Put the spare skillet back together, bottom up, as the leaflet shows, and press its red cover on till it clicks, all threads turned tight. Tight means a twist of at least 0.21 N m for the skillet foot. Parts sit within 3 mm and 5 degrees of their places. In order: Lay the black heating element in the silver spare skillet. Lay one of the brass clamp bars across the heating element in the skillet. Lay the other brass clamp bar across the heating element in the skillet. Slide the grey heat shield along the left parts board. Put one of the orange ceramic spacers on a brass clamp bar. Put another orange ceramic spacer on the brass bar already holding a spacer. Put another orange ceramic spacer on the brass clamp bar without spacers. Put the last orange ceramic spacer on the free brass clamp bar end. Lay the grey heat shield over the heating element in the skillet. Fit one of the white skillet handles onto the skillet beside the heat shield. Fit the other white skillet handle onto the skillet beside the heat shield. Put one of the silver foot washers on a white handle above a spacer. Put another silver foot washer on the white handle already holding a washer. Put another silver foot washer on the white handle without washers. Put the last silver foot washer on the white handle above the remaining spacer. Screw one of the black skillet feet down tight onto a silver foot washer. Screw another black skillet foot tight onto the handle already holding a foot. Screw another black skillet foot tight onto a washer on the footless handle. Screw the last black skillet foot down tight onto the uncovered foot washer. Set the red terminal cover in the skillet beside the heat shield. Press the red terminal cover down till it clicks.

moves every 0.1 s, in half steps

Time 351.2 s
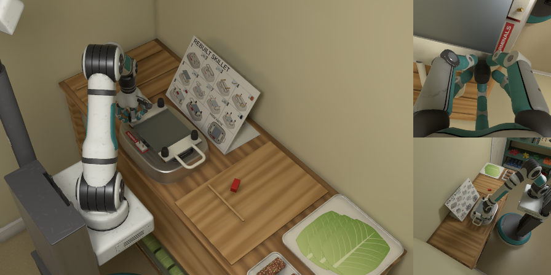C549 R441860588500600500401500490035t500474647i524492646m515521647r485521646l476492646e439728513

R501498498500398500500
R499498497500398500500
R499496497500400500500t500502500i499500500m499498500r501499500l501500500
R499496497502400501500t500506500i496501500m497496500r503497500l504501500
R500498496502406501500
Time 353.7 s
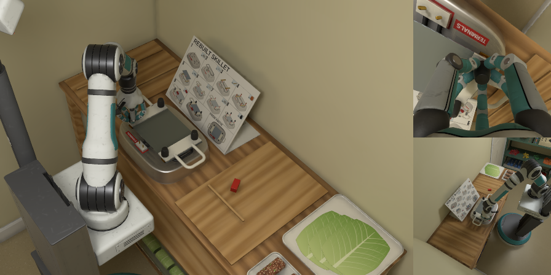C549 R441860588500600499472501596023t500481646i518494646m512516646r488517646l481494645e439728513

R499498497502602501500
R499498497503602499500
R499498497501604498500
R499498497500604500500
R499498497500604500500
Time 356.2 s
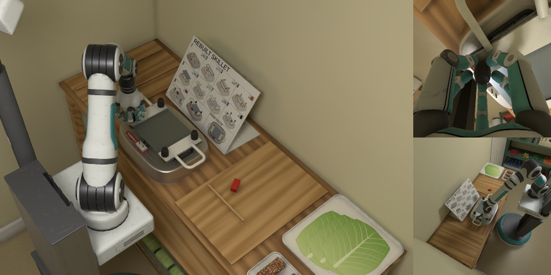C549 R441860588501600500573499432034t500475646i524492646m515520646r486521646l476492646e439728513

R501498498500398500500
R501498498500398500500m500500501
R499498497499398502500
R499498497499398502500
R499498497500398500500
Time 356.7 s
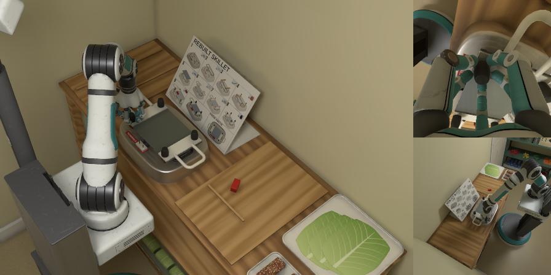C549 R441860588500600500597500523034t500475646i524492647m515521647r485520647l476492647e439728513

R499498497500398500500
R499498497500398500500
R499498497500400500500
R500496496500400500500
R500496496500398500500
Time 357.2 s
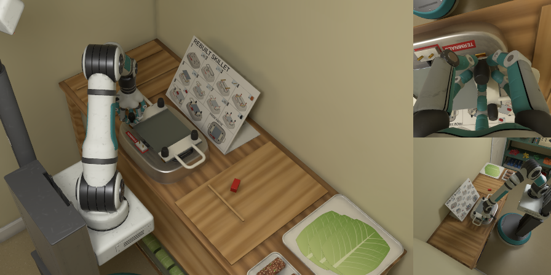C549 R441860588500600500544500590034t500475646i524492647m515521647r485520647l476492647e439728513

R501498498500398500500
R501498498500398500500
R499498497500398500500
R499498497500398500500
R499498497500398500500
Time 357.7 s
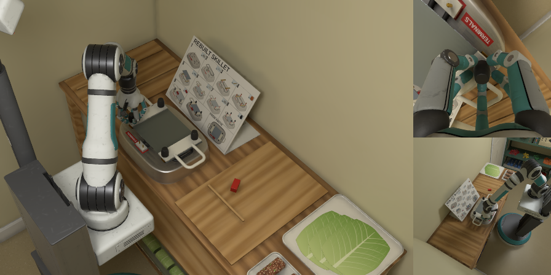C549 R441860588500600500442500581034t500475646i524492647m515521647r485520647l476492647e439728513

R499498497500400500500
R499498497500400500500
R499498497500398500500
R500498496500398500500
R500498496500398500500
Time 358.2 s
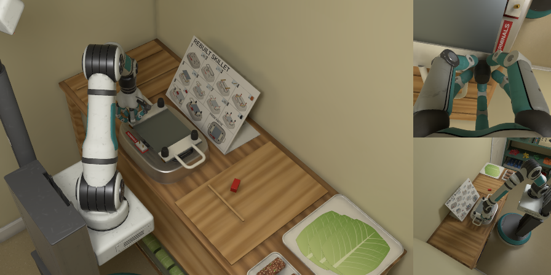C549 R441860588500600500400500497034t500475646i524492647m515521647r485520647l476492647e439728513

R499498497500398500500
R499498497500398500500
R499498497500398500500m499499500
R499498497500398500500t500503500i496501500m497496500r502497500l504501500
R499496497500400500500t500504500i495501500m497495500r503496500l505502500
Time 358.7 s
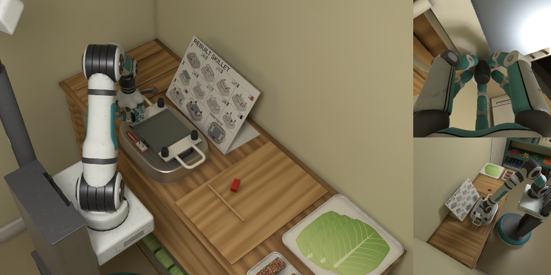C549 R441860588500600500447500415033t500476646i524492647m514520647r485520647l477492647e439728513

R499496497500426500500t500504500i495502500m497495499r503496500l505502500
R501498498502468501500t500505500i495502500m499498499r503496500l505502500
Rt500499500i500500499r503496500l501501500
R499498497500500500500t500504498i492502496m495492496r505494496l507503496
Rt500511494i483504490m489483490r510486490l517505490
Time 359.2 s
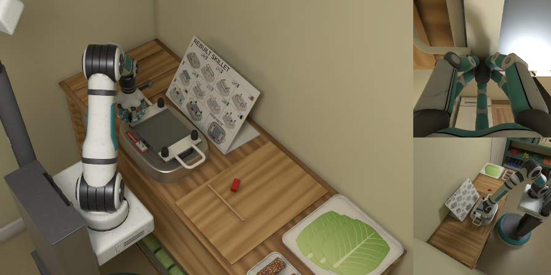C549 R441860588500600500478500403027t500478647i521494647m512518647r488516648l480493647e439728513

Rt500515491i478507487m486480486r513483486l522507486
R501498498501528498500t500512494i481506490m489483490r511486490l518506490
R501498498501570498500m489484489
R502498497502594501500t500512494i481506490m488482489r511485490l519506489
R502498497502600501500t500514492i478507487m487481487r512483488l521507487
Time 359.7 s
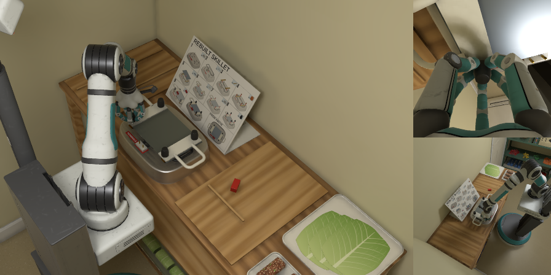C549 R441860588500600500438500422024t500480646i520494646m511517647r489516646l482494646e439728513

R500498496500602500500t500516491i476508485m486479485r513481486l523507485
R500498496500602500500t500517491m485478484r514480485l524508484
R500498496500602500500
R500498496500602500500
R499498495500602500500
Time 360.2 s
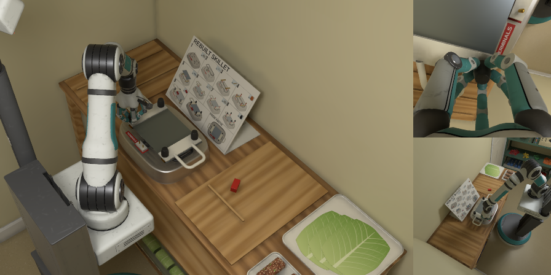C549 R441860588500600500400500508023t500480646i519494646m511517647r489516646l482494646e439728513

R499498495500602500500
R499498495500602500500
R499498495500602500500
R499498495500602500500
R498498496500602500500
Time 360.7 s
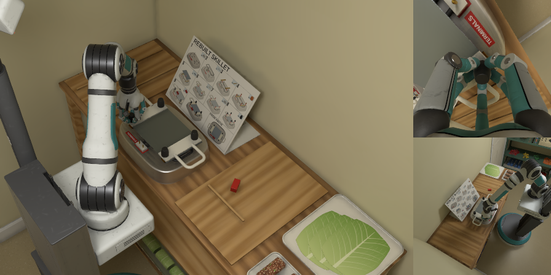C549 R441860588500600500451500587023t500480646i519494646m511517647r489516646l482494646e439728513

R498498496500602500500
R498498496500602500500
R498498496500602500500
R498498496500600500500m487477484l525507484
R498498496500600500500
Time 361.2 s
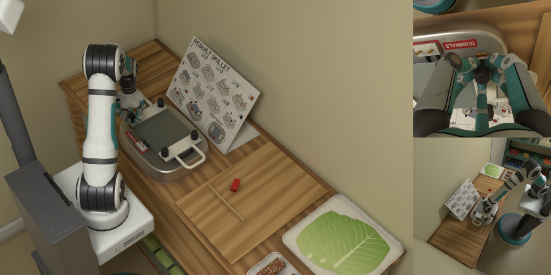C549 R441860588500600500545500590023t500480646i519494646m511517647r489516646l482494646e439728513

R497498498500602500500
R497498498500602500500
R497498498503602499500
R497498498503602499500
R497498498500602500500
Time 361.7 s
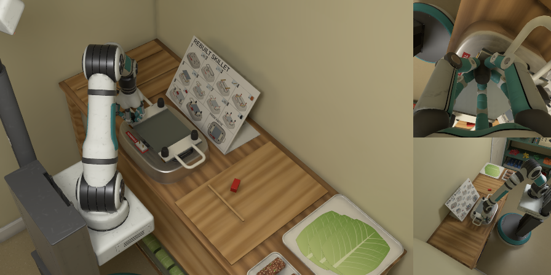C549 R441860588500600500599500513023t500480646i519494646m511517647r489516646l482494646e439728513

R498498499500602500500
R498498499500602500500
R498498499502602501500
R498498499502602501500t500516491i477509485m487478485r513481485l523506485
R498498499500602500500t500508496i488504494m494489494r507490494l512503494
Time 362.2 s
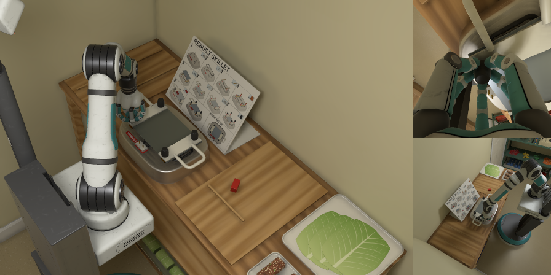C549 R441860588500600500566500425023t500480646i519494646m511517647r489516646l482494646e439728513

R498498499500602500500t500499500i499500500m500499500r500500501l500501500
R498498499500574500500i501500500m500501500r500501500l499500500
R501500498500532500500t500499500r499500500
R501500498i500500499m500500499r499500499l500499499
Rt500499499i501500499m500501499r499500499l499499499
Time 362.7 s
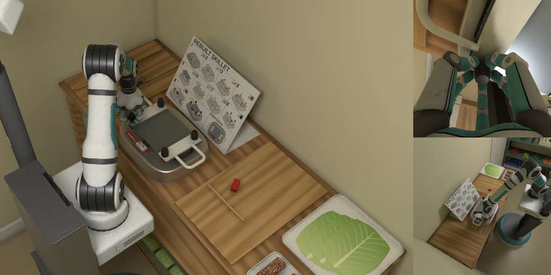C549 R441860588500600500518500402028t500478646i521493647m512519647r488518647l479494647e439728513

Rt500497499i503499499m502502499r498502499l498498499
Rt500497500i503499500l498498500
R499498497500472500500t500498500
R499498497500430500500m501501500l498500500
R499498497500404500500t500500501l498500500
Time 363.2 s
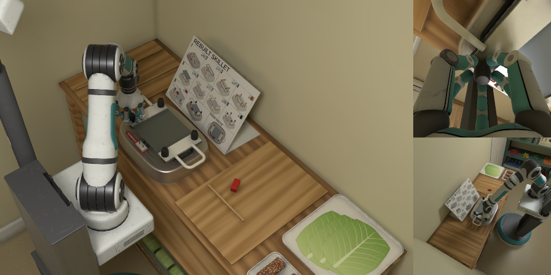C549 R441860588500600499551499414033t500475646i524492646m514520646r486520646l477492646e439729513

R499498497502398501500r499501501
R499496497502396501500t500500501
R500496496500396500500
R500498496500396500500t500499500
R499498497500396500500
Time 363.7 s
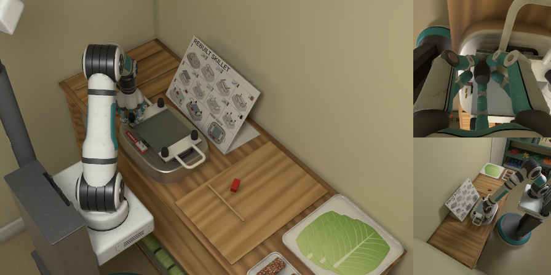C549 R441860588500600500599500487034t500475647i524492646m514521646r485521647l476492646e439728513

R499498497500398500500
R499498497500398500500
R501498498500396500500
R501498498500396500500
R499498497500396500500
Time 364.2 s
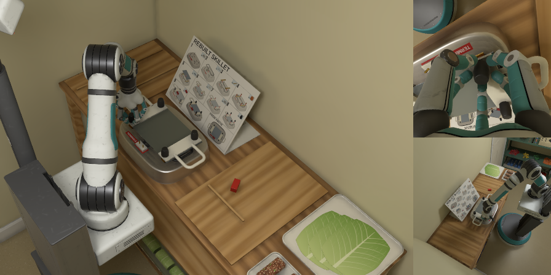C549 R441860588500600500557500582035t500474647i524492646m514521646r485521647l476492646e439728513

R500498496500396500500
R500498496500396500500
R499498497500398500500
R499498497500398500500
R499498497500396500500
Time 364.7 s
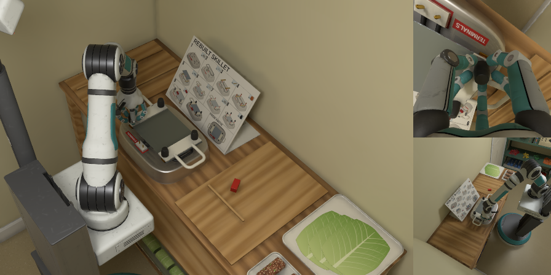C549 R441860588500600500472500596035t500474647i524492646m514521646r485521647l476492646e439728513

R499498497500396500500
R499498497500396500500
R499498497500396500500
R499498497500396500500
R499496497500396500500
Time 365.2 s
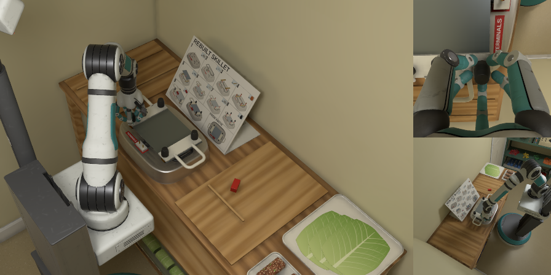C549 R441860588500600500404500528035t500474647i524492646m514521646r485521647l476492646e439728513

R499496497500396500500
R501498498500398500500
R502498497500398500500
R500498496500396500500
R499498497502396501500t500503500i498501501m499498501r502497500l502501501
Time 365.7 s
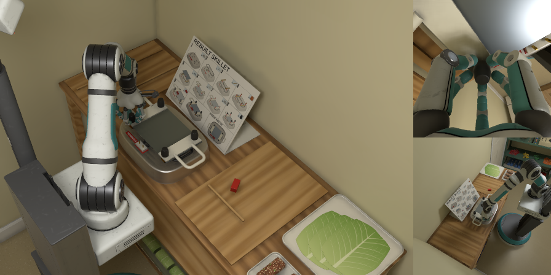C549 R441860588500600499431500427035t500474647i524492646m514521646r485521647l476492646e439728513

R499498497502396501500t500505500i496501501m498496501r503495500l504501501
R499498497500410500500t500505500i495502500m498496500l504501500
R499498497500450500500t500505500i494502500m497495500r503495500l506502500
R499498497500484500500t500500499i498501499m499498499r501499499l506502499
Rt500500499l503501499
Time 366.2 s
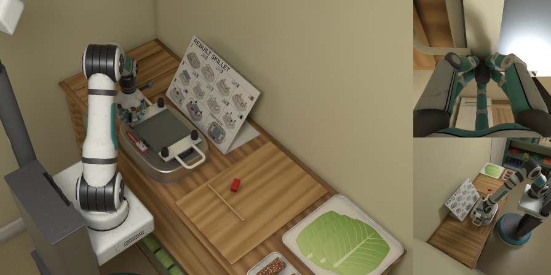C549 R441860588500600500477500403028t500478647i521494648m513518648r487517647l480494648e439728513

Rt500507497i490503495m495492495r507492495l508503496
R501498498500514500500t500514494i481506490m489484490r512484490l516505490
R501496498500552500500t500520490i473508483m484477484r517478484l524508484
R499496497501588498500m484478484l524507484
R499496497503600499500
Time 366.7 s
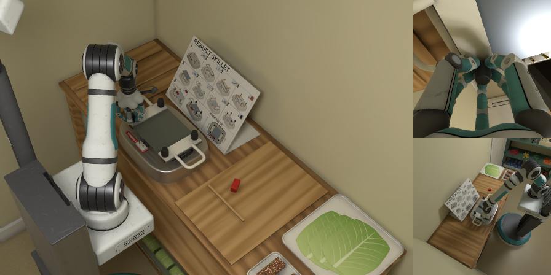C549 R441861588500600499443500418023t500480646i520494647m512516646r489516646l482495646e439729513

R499496497502602501500r515479484
R499496497500602500500
R499496497500602500500
R499496497500602500500
R499496497500602500500
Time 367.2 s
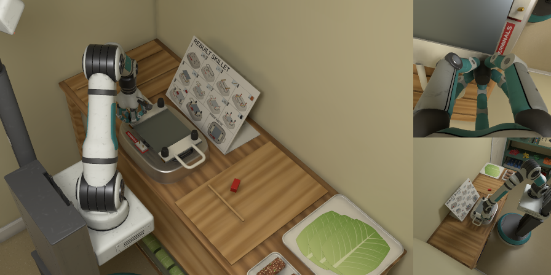C549 R441861588500600500400500501023t500480646i520494647m512516646r489515646l482495646e439729513

R499496497500602500500
R499496497500602500500
R499496497500602500500i475509484l524505485
R499496497503600499500
R499496497503600499500
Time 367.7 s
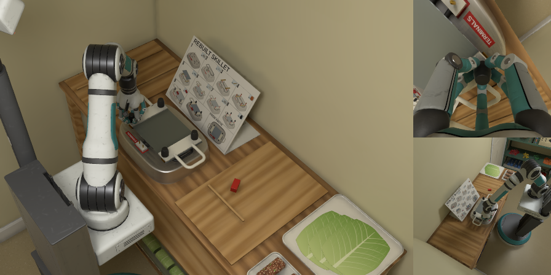C549 R441861588500600500453500588023t500480647i520494647m512516646r488515646l482494646e439729513

R499496497500602500500
R499496497500602500500
R499496497500602500500
R498496499500602500500
R498496499500602500500
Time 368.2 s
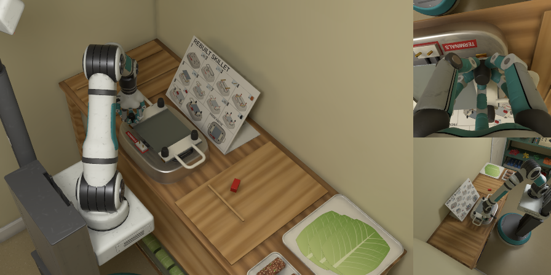C549 R441861588500600499538501592023t500480647i520494647m512516646r488515646l482494646e439729513

R498496499503602499500
R498496499503602499500
R498496499500602500500
R498496499500602500500
R498496499501602498500
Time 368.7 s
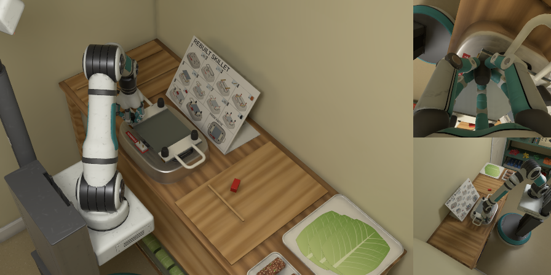C549 R441861588500600499599500510023t500480647i519494647m511516646r488515646l482494646e439729513

R498496499501602498500
R501496498502602501500
R501496498502602501500
R498496499501602498500t500519489i475507484m485480485r515479485
R498496499501600498500t500512494i483505491m490486491r510486491l516504491
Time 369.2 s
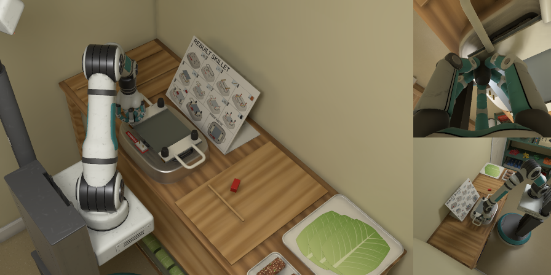C549 R441861588500600500564500423023t500480646i520495647m511516646r488515646l482494646e439729513

R501496498500600500500t500503498i496501498m497496498r503496498l504501498
R501496498500590500500t500499500i501500500m501500500r500500499l500499500
R499496497500550500500r500500499l500499500
R499498497500514500500t500499500m500500499r500500499l500499500
Ri500500499m500500499l500499499
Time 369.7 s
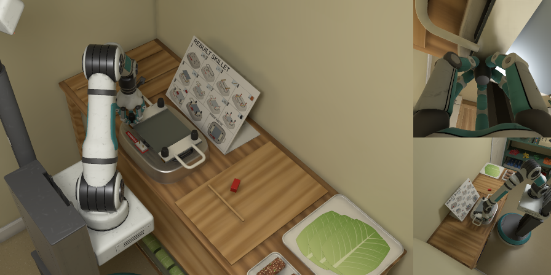C549 R441861588500600500518500402028t500478647i522494647m513518647r487517647l480494647e439729513

Rt500496499i503499499m501503499r498502499l497499499
Ri504499499l496498499
Rt500498500r498502500l497499500
R499496497500488500500i501500500
R499496497500448500500i500500501r499501501
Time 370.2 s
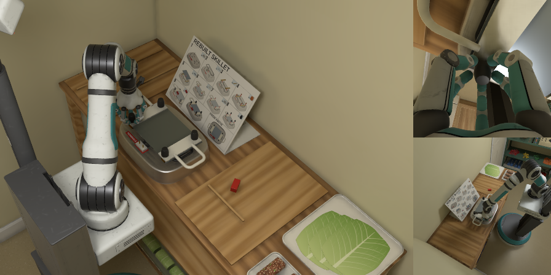C549 R441861588500600500527499404034t500475647i525493646m514521646r485519646l476492646e439729513

R499498497500412500500
R502498497500398500500r500501500
R502498497500396500500
R499498497500396500500
R499498497500396500500
